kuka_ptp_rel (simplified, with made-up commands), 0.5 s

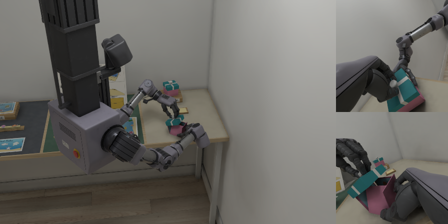R joints 40 -9 56 59 -63 -8, 656 36 823, -19 84 -50, 94 30 14, 43, tips 16 6 124, 22 42 64, 5 86 125, -11 38 58, -27 37 54. L joints 42 1 80 58 -91 -56, 639 92 908, 14 -39 -91, -26 87 -42, 14, tips 15 -30 124, 22 -61 125, 5 -58 125, -12 -43 55, -28 -40 51. Torso joints 445. Base. Camera -729 -1246 2187, 59 59 -55, 71 -70 0

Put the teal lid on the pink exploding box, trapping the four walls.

R: GRIP(44.0)
R: SET_index({index_x 0.1, index_y -1.0, index_z -0.6})
R: SET_middle({middle_x 0.0, middle_y 7.4, middle_z 1.1})
R: SET_little({little_x 0.0, little_y -1.1, little_z 0.5})
L: PTP_REL {A1 5.10, A2 -7.24, A3 -5.84, A4 -15.02, A5 -4.10, A6 0.41}
L: GRIP(0.0)
L: SET_thumb({thumb_x 0.3, thumb_y -0.2, thumb_z 0.0})
L: SET_index({index_x 0.0, index_y 0.2, index_z 0.3})
L: SET_middle({middle_x 0.0, middle_y -0.1, middle_z 0.4})
